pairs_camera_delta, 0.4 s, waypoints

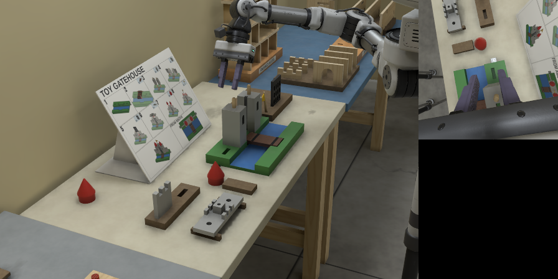R 55 -159 1637, -19 98 1, -89 -18 42, 32. Base. Camera 839, -4 -89 -45

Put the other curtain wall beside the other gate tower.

position x=+0 y=+0 z=+0 rotation rx=+0.1 ry=+0.0 rz=+0.1 | base forward=-15 left=+68 turn_left=+0.0
